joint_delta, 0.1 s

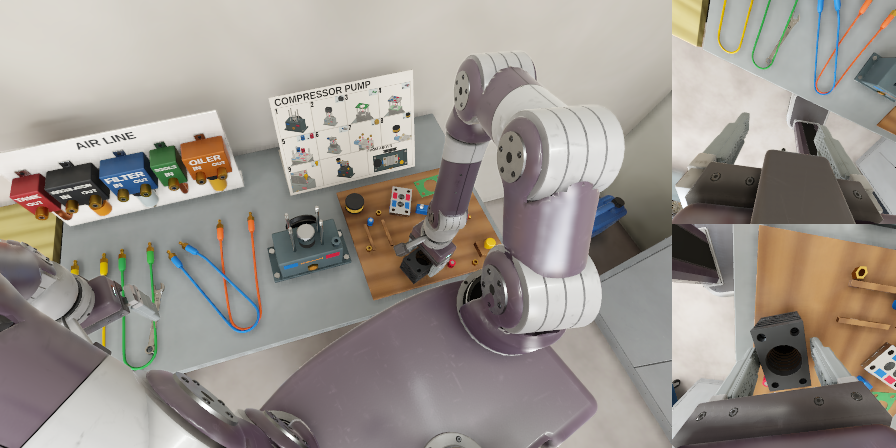R joints 25 41 54 101 0 -16 61, 257 -282 60, 0 0 -100, 100 6 0, 71. L joints 24 16 13 121 0 31 -24, 352 316 321, 0 0 -100, 0 -100 0, 94. Torso joints 860. Base. Camera 63 97 906, 41 -25 -88, -52 -85 0

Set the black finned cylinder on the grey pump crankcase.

R501499499501501502498446 L500500500500500500500500 B500500500
